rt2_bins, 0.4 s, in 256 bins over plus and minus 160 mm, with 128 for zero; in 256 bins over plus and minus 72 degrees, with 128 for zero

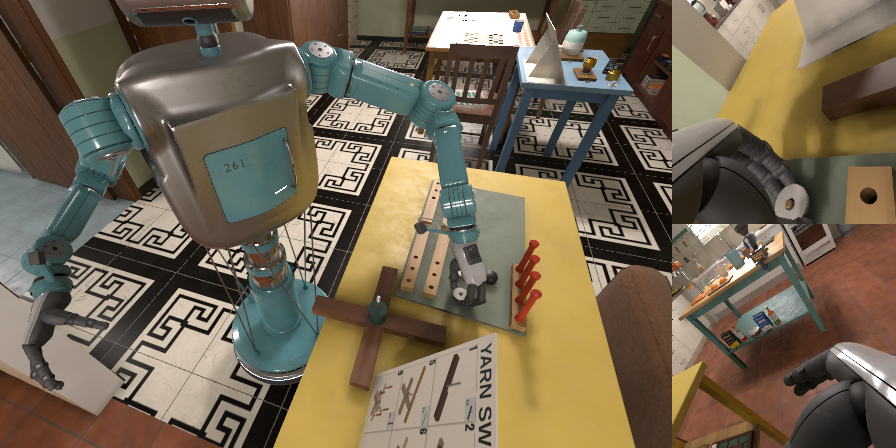R 243 -455 108, 83 44 -35, 35 -89 -30, 96, tips 15 -12 123, 21 106 124, 4 106 125. L 563 268 24, 0 0 -100, -96 29 0, 30, tips 15 -25 124, 21 -69 125, 4 -70 125. Base. Camera 759 -207 678, -60 41 -69, 59 81 -4

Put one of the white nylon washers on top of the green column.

0 128 128 128 128 128 128 0 128 128 128 128 128 128 128 128 128 128 128 139 128 128 128 216 128 128 128 128 129 127 128 129 128 128 128 128
